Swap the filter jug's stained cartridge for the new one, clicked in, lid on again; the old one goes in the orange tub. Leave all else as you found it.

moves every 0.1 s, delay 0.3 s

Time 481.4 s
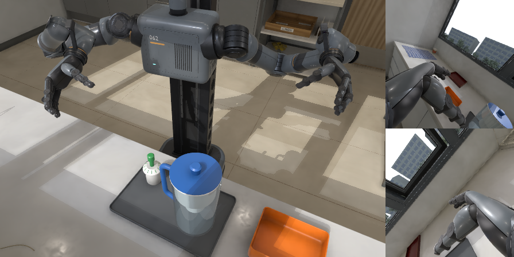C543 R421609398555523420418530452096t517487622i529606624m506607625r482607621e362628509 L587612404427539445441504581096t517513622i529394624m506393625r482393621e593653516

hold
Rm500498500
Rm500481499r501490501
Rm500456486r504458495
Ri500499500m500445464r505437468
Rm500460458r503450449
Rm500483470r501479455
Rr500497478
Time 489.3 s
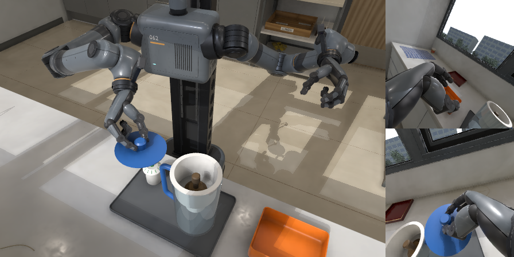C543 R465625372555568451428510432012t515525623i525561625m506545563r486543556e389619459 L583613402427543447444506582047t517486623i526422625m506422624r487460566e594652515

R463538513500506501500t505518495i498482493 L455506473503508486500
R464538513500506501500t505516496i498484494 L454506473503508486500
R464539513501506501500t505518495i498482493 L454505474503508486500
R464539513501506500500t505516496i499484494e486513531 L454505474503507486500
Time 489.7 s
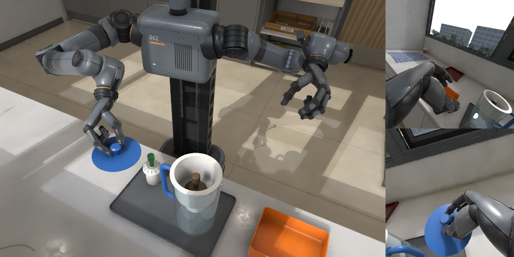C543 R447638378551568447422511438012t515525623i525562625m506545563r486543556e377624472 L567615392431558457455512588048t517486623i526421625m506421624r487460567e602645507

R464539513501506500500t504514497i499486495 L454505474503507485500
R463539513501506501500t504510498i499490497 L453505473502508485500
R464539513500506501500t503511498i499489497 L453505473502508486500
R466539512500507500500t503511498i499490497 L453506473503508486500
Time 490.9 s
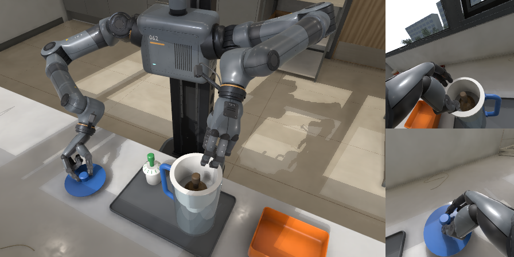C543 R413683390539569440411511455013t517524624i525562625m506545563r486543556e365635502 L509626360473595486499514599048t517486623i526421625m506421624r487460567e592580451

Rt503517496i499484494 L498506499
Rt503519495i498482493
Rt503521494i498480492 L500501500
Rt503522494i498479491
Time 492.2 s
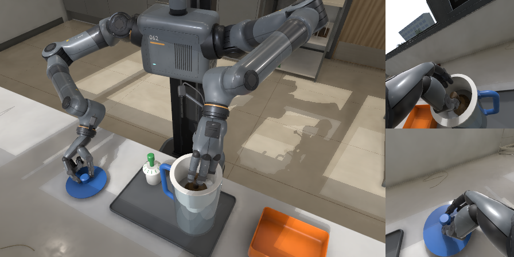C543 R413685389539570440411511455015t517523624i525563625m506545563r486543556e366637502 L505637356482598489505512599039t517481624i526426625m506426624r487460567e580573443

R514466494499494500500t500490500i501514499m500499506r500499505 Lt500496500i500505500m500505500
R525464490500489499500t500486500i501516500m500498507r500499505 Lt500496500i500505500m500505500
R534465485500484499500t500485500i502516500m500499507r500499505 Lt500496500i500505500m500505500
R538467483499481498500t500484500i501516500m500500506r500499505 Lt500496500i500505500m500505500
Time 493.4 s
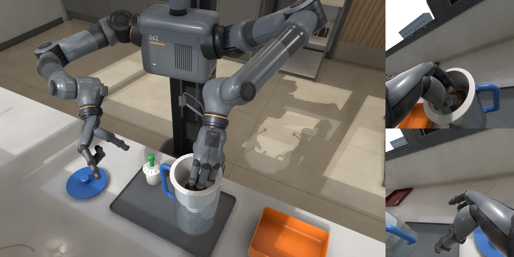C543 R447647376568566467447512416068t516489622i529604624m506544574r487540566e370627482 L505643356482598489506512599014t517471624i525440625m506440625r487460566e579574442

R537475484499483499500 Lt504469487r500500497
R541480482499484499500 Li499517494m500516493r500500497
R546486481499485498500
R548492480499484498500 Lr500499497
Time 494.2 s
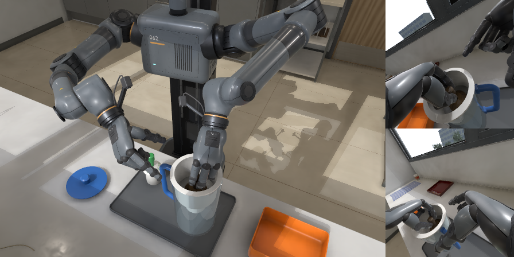C543 R484629361578563505497512401068t517490623i529603624m506544574r487540566e396623455 L505643356482598489505512599012t517470623i525441625m506441625r487459558e579574442

R512509495500497500500
R504507498
hold
hold
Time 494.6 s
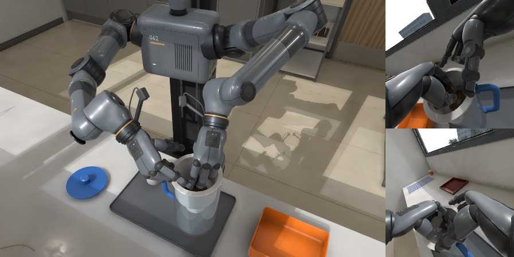C543 R497631356577562518514511402068t517490623i529603624m506544574r487540566e414622447 L505643356482598489506512599012t517470623i525441625m506441625r487458557e579574442

R500500500
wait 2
R500504500
R501508499
R501509499
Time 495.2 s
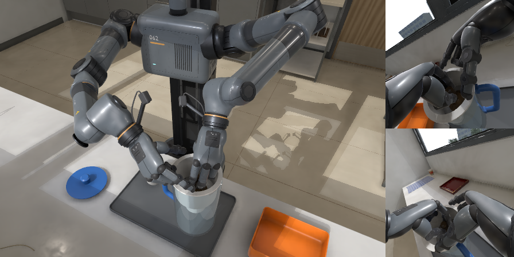C543 R497632356577562518514512402068t517490623i529603624m506544574r487540566e416623447 L505643356482598489506512599012t517470623i525441625m506441625r487458557e579574442

R500508500 L500499501
R500506500 L500496501
L500492500
R500503500500500500500 L500489500
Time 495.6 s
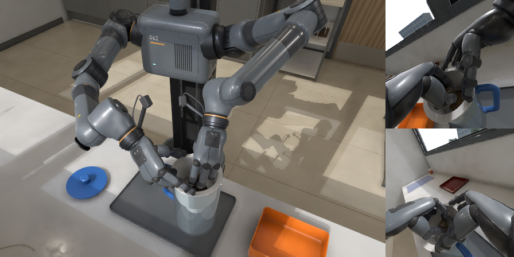C543 R498635355577562518514512402068t517490623i529604624m506544574r487540566e416624447 L505643356482598489506512599012t517470623i525441625m506441625r487458557e579574442

L500487500499500500500
Ri500499500 L500488501
L500491500
L500491499
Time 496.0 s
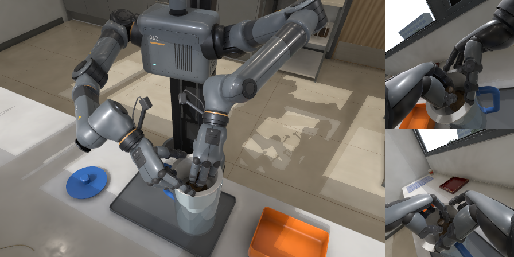C543 R498635355577561517514510402068t517489623i529604624m506544574r487540566e416625447 L505640356482598489506512599012t517470623i525441625m506441625r487458557e580573442

L500492500
R500502501 L500495500
Ri500498501 L500498500
hold
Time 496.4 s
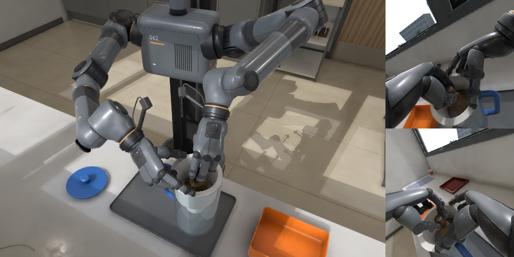C543 R498636355577561517514510401068t517489623i529604624m506544574r487540566e416625447 L505636356482598489506512599012t517470623i525441625m506441625r487458557e580573443

hold
hold
hold
R500495500t500498499i500500499 L500492500
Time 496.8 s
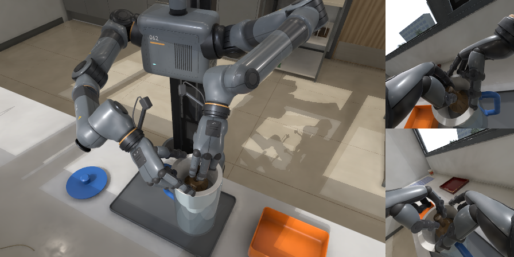C543 R498635355577561517514510401068t517489623i529604624m506544574r487540566e416625447 L505635356482598489506512599012t517470623i525441625m506441625r487458557e580573444

R498488501 L500484500
R490483505501503501500 L500473501e504501503
R480484510501507501500i500504499 L500465501
R466490515500513501500e458503515 L500460501
R456497519500516501500 L499458501
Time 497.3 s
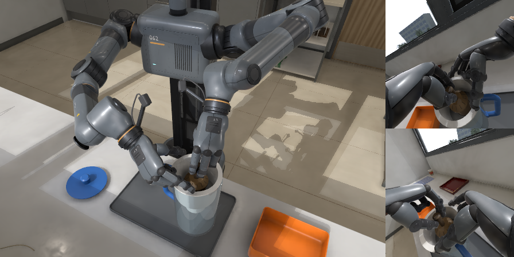C543 R497633355577561517513511402068t517488622i528600625m506544574r487540566e416624447 L505631356482598489506512599012t517470623i525441625m506441625r487458557e581573444

R452502521501517501500i500503499 L502459500
R453505521501516501500 L506461498t505469487m500516491r500499499
R455512521501515501500 L519468494500498500500
R458518519501515502500 L532478489500496500500
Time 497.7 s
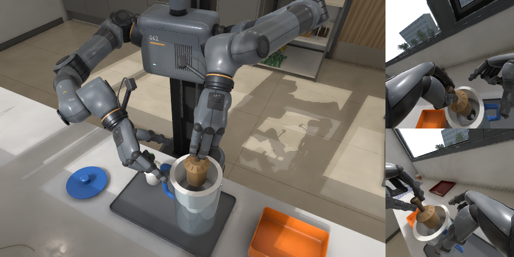C543 R482629362578563501493511401070t517487622i529604624m506544574r487540566e399624453 L505614356482598489506512599012t517469623i525441625m506441625r487458557e581572446

R461522518501516502500 L543490485500495500500
R463524517501517502500 L548502482500495500500
R462528517502518502500 L549514482500494500500
R461530518502518501500e481505530 L546523483500494500500
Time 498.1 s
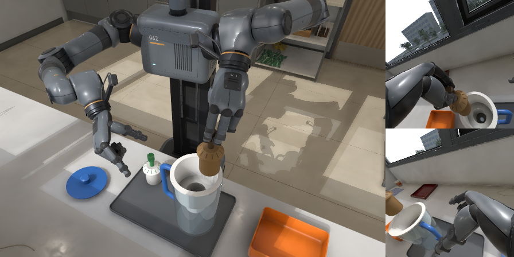C543 R462635370575564483469512406071t517487622i529606624m506544574r487540566e381624467 L514602353482598488502512599012t517470623i525441625m506441624r486457556e583571447

R459531519501518501500e483507531 L541531485500494500500
R459531519501518502500 L537536486500494500500
R459531518501519502500 L535539487500494499500
R460531518501519502500 L534540488500494499500
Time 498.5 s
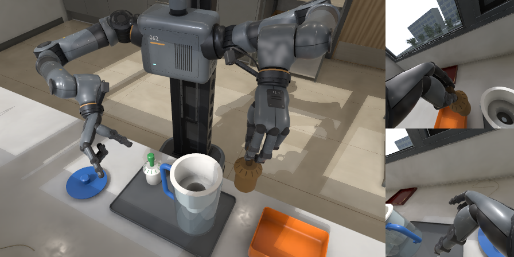C543 R446647377567566465445512418071t517487622i529606624m506544574r487540566e371625480 L535609345483598487494512599012t517470623i525441625m506441624r486457556e589577449

R461531518501519502500 L533541488499494500500
R463530517501518502500 L531540488499494500500
R469527514501516502500 L529538490500494500500
R476524510501512502500 L524533491500495500500
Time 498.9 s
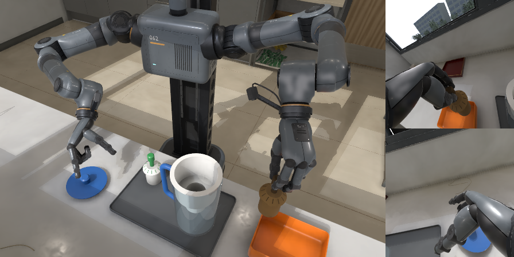C543 R428661384553568449424511436071t517487622i529606624m506544574r487540566e366627493 L550626339485598486485512598012t517470623i525441625m506441624r486457556e593581450

R485520506501507501500 L515525494
R492515503 L508516497499498500500
R497508502 L503508499
R499503501 L501503500
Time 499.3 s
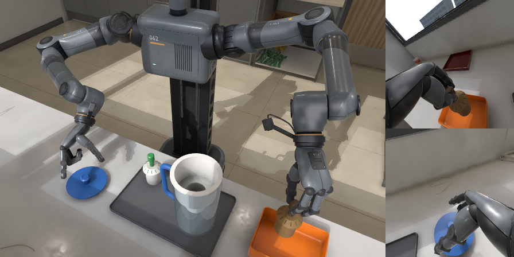C543 R415672389540569440412510454071t517487622i529606624m506544574r487540566e364629500 L561642335486598485478512597012t517470623i525441625m506441624r486457556e593583449

hold
R500501500
hold
hold
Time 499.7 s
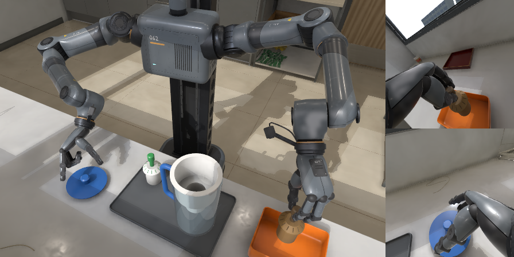C543 R414675390539569440412510454071t517487622i529606624m506544574r487540566e364630501 L563645335486598484476512596012t517470623i525441625m506441624r486457556e592584448

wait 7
Li499517492m500515492
hold
hold
hold
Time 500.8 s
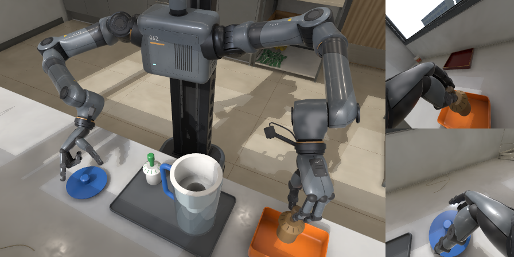C543 R414675390539570440412510454071t517487622i529606624m506544574r487540566e364630501 L563645335486598484476512596012t517470623i525441625m506441624r486457556e592584448

hold
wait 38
Rt500512502i499496501 L500506500
Ri499490501 L501514500501500500500
Rt500510501i499489501 L502524500
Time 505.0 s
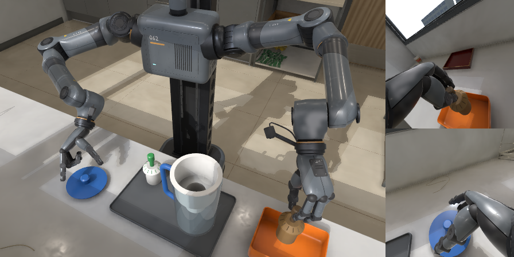C543 R414675390539570440412510454071t517487622i529606624m506544574r487540566e364630501 L563645335486598484476512596012t517470623i525441624m506441624r486457556e592584448

Rt500507500i499489500 L502529500e492496493
Rt500505500i499495500 L502526501e491495492
Ri500499500 L501519500500500500500
Ri500498500 L501513501
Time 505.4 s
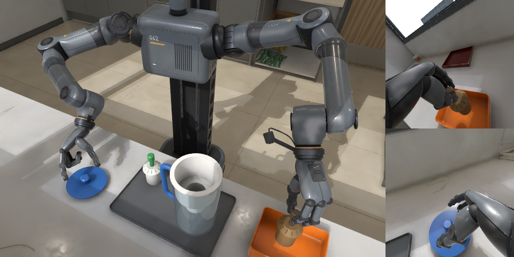C543 R414675390539570440412510454055t517499623i528596625m506544574r487540566e364630501 L563651335486598485476512596012t517470623i525441624m506441624r486457556e591584447

Ri500498500 L501509500
L500507500
L500506500
L500505501
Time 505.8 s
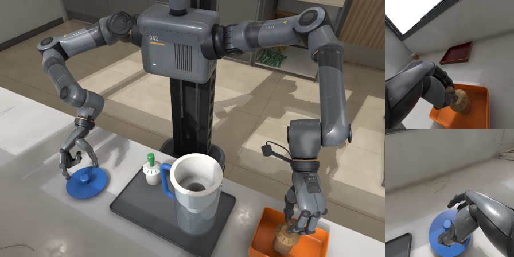C543 R414675390539570440412510455047t517503623i528591625m506544574r487540566e364630501 L564660335486598485476511597012t517470623i525441624m506441624r486457556e588582444

Lt503469488i499516494
hold
hold
Rt500503500i500497500 Lt502476491i499513495m500512494
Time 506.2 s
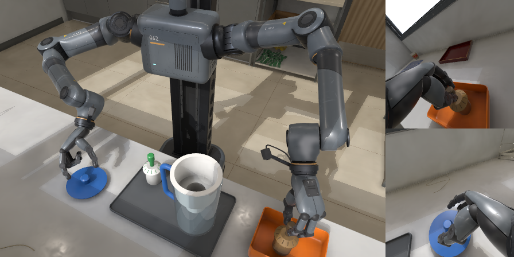C543 R414675390539570440412510454046t517504623i527589625m506544574r487540566e364630501 L564663335486598485476511597012t517470623i525441624m506441624r486457556e588583443

Rt500505500i500495500 Lt501492498i500504499m500504499
Rt500505500i500495500 L501500500t500501500i500499500m500499500
Rt500504500i500496500 L501499500t500501500i500499500m500499500
Rt500513500i499487499m500500498r500500498 L500494500t500501500i500498500m500498500
Rt500501500i500497500m500500501r500500501 L499486500t500502500i500498500m500498500
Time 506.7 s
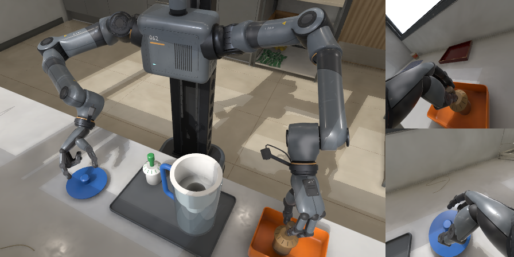C543 R414675390539569440412510454043t517506623i527586625m506544574r487540566e364630501 L564663335486598485476511596013t517470623i525441625m506441624r486457556e588583443

Ri500503500m500500501r500500501 L497474502t500504500i501494500m500494500r500501502
L494466505500501501500t500509500i501489500m500489500r500501505
L485463511499503506500t500513500i501485500m500485500r500501505
L476464517498505512500i501487500m500487500r500501505
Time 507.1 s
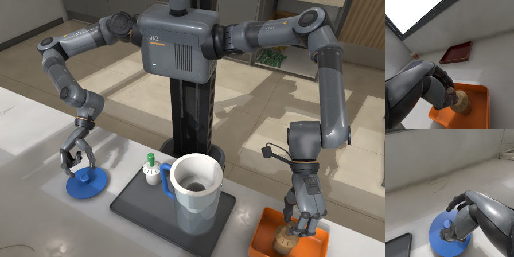C543 R414676390539570440412510454029t517515624i526576625m506544574r487540565e364630501 L564660335486598485476511597018t517473624i525438625m506438625r486457556e588582444

L471466520497506515500r500501505
L468469521497507516500r500501504
L465472522498507516500r500501503
L463476523499507515500
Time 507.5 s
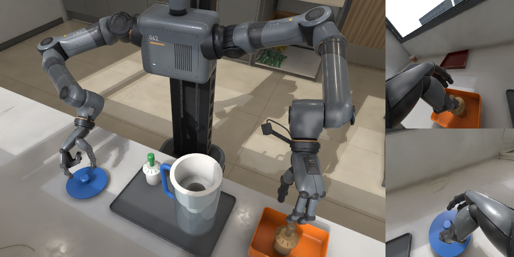C543 R414675390539569440412510454037t517510623i527583625m506544575r487540567e364630501 L557645339477596484479511597045t517485624i526423625m506423625r487458562e595585452

L461481525499507515500
L460486526499507516500e508514509
L459492526499507516500e505510507
L458496525499507514500
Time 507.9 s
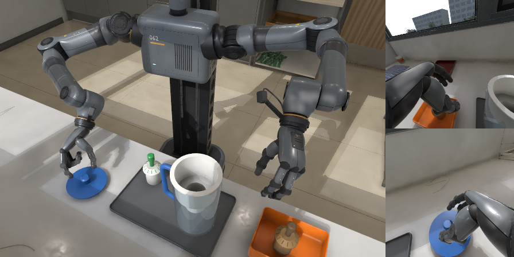C543 R414675390539570440412510454037t517510623i527583625m506544575r487540567e364630501 L542633348454588484486511598051t517487624i527420625m506420625r487460566e603594458

L457499525500507512500
L456500526500506509500
L456501526500506505500
L456501526500507501500
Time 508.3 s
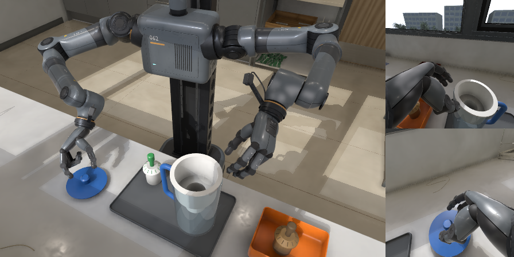C543 R414676390539570440412510454037t517510623i527583625m506544575r487540567e364631501 L523628359435575488494510599051t517487624i527420625m506420625r487460566e605599461

L454500527500507497500
L454500527499507494500
L453500526499507490500
L454502526498506488500
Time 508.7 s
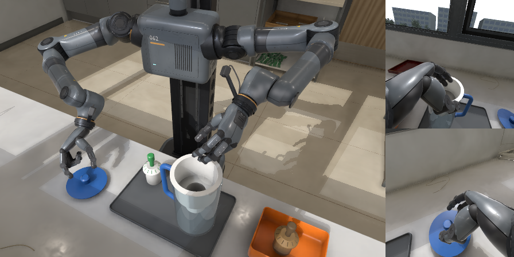C543 R414675390539570440412510455037t517510623i527583625m506544575r487540567e364631501 L504628371428570495502510600051t517487624i527420625m506420625r487460566e603595458

L458507524497505486500e463458485
L463513521497505485500
L471527516497506485500
R500500500 L477538512496506485500e459479484
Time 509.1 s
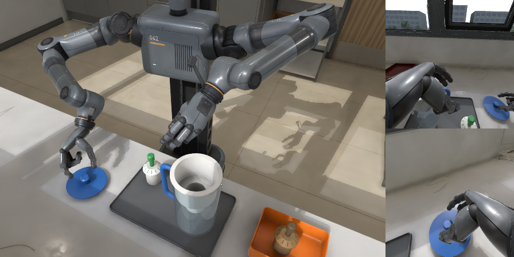C543 R414675390539570440412510455037t517510623i527583625m506544575r487540567e364631501 L485629382438578500513510599051t517487624i527420625m506420625r487460566e592579452

L484540508496506485500e465492480
L489535506495505486500e471499480
L493526504495502486500e477503483
L495517503495500486500e486510483
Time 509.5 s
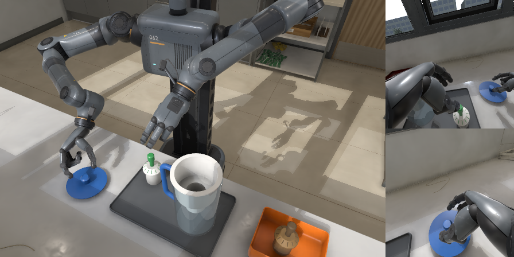C543 R414675390539569440412510455037t517510623i527583625m506544575r487540567e364630501 L472640390457590500524512596051t517487624i527420625m506420625r487460566e574566446

L498508501e496512487
L500503500499500497500e502508493
hold
hold
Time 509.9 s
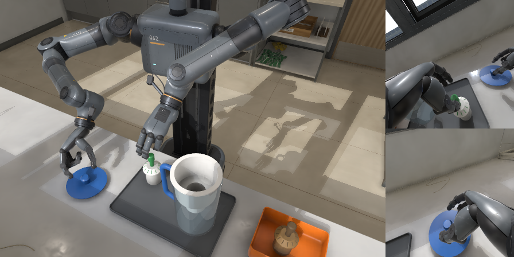C543 R414675390539570440412510454037t517510623i527583625m506544575r487540567e364630501 L469652391478597495531512594051t517487624i527420625m506420625r487460566e564567438

hold
hold
L502504499t500495500i500505500m500505500
L503509498
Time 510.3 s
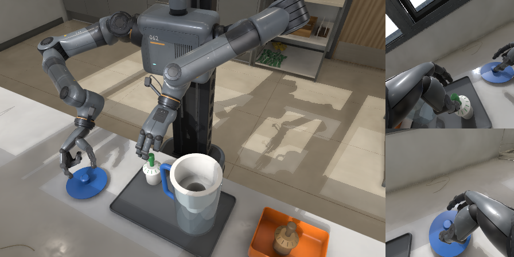C543 R414675390539570440412510454037t517510623i527583625m506544575r487540567e364630501 L470653391480598494531512594051t517487624i527420625m506420625r487460566e564569436

L503514498500499500500t500495500i499505500m500505500e498505495
L503517498t500496500i499506500m500505500e499509493
L502516499t500496500i499506500m500505500e500511492
L501512499t500496500i499506500m500505500e501511493
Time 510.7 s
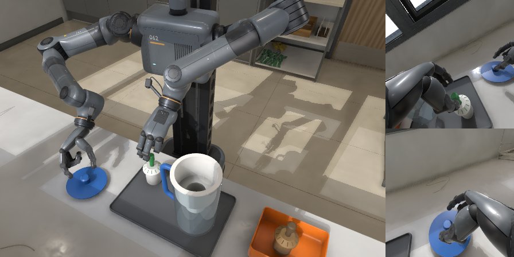C543 R414675390539569440412510454037t517510623i527583625m506544575r487540567e364630501 L470655391480598494531512594044t517484624i526423625m506423625r487460566e564570436

L500506500t500496500i499506500m500505500e500505497
Lt500496500i499506500m500505500
Lt500495500i499506500m500505500
Lt500495500i499506500m500506500
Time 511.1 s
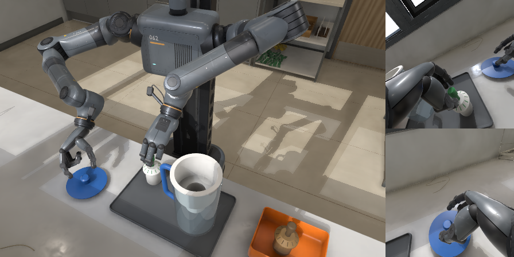C543 R414675390539570440412510454037t517510623i527583625m506544575r487540567e364630501 L471661390480598494530512594033t517479624i526430625m506429625r487460566e564574432

Lt500495500i499506500m500506500
Lt500495500m500506500
L500500500t500500499i500501499m500506500
Lm500506500
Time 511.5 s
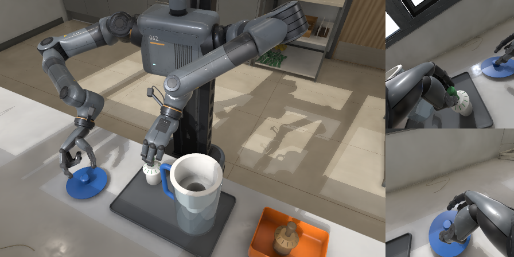C543 R414675390539569440412510454037t517510623i527583625m506544575r487540567e364630501 L471662390480598494530512594020t517474624i525438625m506436625r487460566e564574432

Lt500497499i500503499m500501499
Lt501481496i499510498m500505497r500500499
Lt503470490i499515495m500510494r500500497
Lt504470489i499517493m500513493
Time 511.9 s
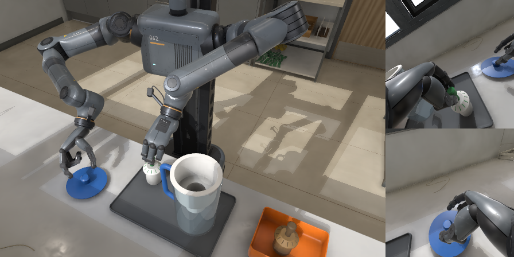C543 R414675390539569440412510454037t517510623i527583625m506544575r487540567e364630501 L471662390480598494530512594017t517474624i525439625m506443625r487460566e564574432

L500499500t504470489i498518493m500514493r500500497
L500493500r500500497
L501485500t505469488i498519493r500500497
L502474499t505468487m500515492r500500497
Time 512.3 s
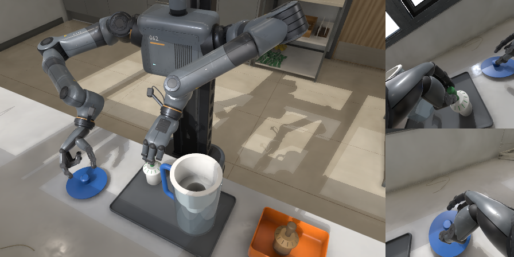C543 R414675390539570440412510454037t517510623i527583625m506544575r487540567e364630501 L471662390480598494530512594012t516470623i525440625m506443624r487460564e564574432

L503465498500499500500t506466485i498520491m500516491r500500497
L505456496500497500500t507463483i498522490m500518490e516496511
L506451495500496500500t507461482i498523490r500499498e516498511
L507448494500496500500
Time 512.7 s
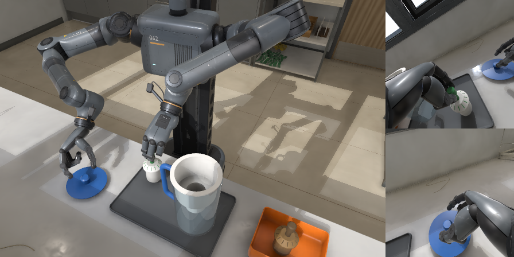C543 R414675390539570440412510454037t517510623i527583625m506544575r487540567e364630501 L471656390480598494530512595012t516470624i525440626m506443625r487460560e566573434

L507448493500496500500r500499499
L507448493500496500500
L507449493501496500500m500519489r500499499
L509450492501495500500e503497505
